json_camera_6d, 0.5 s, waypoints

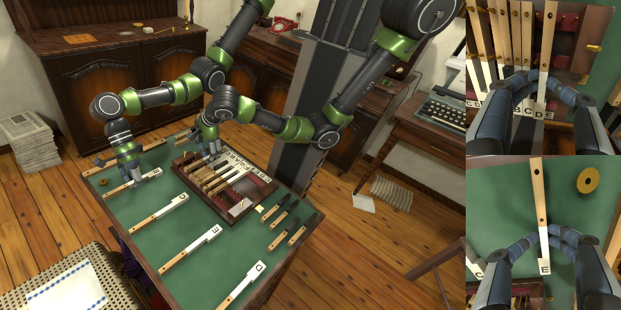R -312 79 760, -11 74 66, -70 -54 48, 14, tips 0 -16 145, 12 15 146, -12 15 147. L -88 4 837, -7 80 60, -72 -46 53, 8, tips 0 12 145, 12 -13 146, -12 -13 146. Base. Camera 1397, 11 -74 -66
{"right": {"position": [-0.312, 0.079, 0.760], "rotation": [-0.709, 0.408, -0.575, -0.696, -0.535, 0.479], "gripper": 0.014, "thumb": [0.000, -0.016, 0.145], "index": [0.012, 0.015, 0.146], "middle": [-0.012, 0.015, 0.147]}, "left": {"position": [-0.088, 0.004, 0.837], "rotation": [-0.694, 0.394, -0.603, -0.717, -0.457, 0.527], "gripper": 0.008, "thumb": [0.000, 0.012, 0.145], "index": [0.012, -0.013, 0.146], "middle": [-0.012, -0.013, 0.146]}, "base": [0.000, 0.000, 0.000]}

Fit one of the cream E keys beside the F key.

{"right": {"position": [-0.311, 0.079, 0.760], "rotation": [-0.709, 0.407, -0.575, -0.696, -0.535, 0.479], "gripper": 0.000, "thumb": [0.000, -0.003, 0.140], "index": [0.012, 0.005, 0.143], "middle": [-0.012, 0.003, 0.143]}, "left": {"position": [-0.084, -0.006, 0.824], "rotation": [-0.693, 0.395, -0.603, -0.717, -0.456, 0.527], "gripper": 0.017, "thumb": [0.000, 0.016, 0.145], "index": [0.012, -0.019, 0.147], "middle": [-0.012, -0.019, 0.147]}, "base": [0.000, 0.000, 0.000]}
